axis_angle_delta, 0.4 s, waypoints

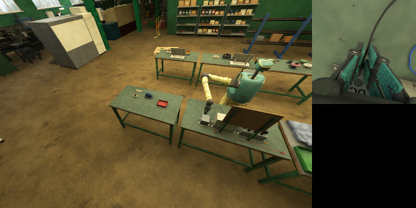R 721 -477 927, 3 0 -100, -11 99 0, 10. Base. Camera 1986 -593 2300, -58 -37 -73, -47 88 -6

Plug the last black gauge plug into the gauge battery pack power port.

position: 0.6 0.6 0.0; gripper: 0.0
base: 0.0 0.0 0.0
